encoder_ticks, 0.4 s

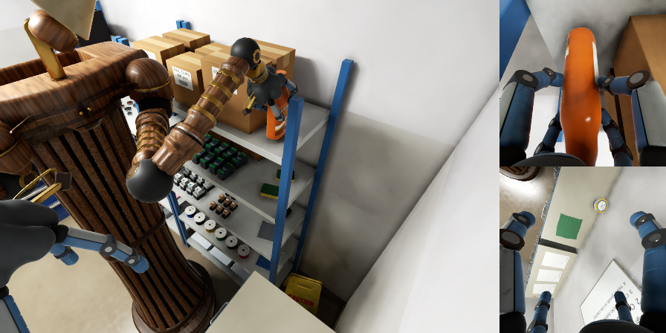R joints 59 109 -54 106 106 -107 75, 620 -280 873, 29 1 -96, 90 -34 27, 195, tips 0 -110 179, 109 0 179, 0 109 179, -109 0 179. L joints -41 92 52 128 -113 -80 -50, 466 505 800, 3 62 -79, -72 -53 -44, 68, tips 0 44 178, 51 -1 179, 4 -43 178, -49 2 178. Torso joints 807. Camera 909 -216 1265, -46 57 -68, 78 62 0
2719,3290,1435,3255,3257,832,2904,195,0,-110,179,109,0,179,0,109,179,-109,0,179,1581,3100,2644,3499,763,1143,1480,68,0,44,178,51,-1,179,4,-43,178,-49,2,178,807

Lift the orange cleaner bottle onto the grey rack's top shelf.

2719,3291,1435,3254,3258,831,2904,195,0,-110,179,109,0,179,0,109,179,-109,0,179,1575,3087,2658,3514,778,1153,1480,52,3,17,166,6,19,156,-20,-8,158,-9,-21,158,806
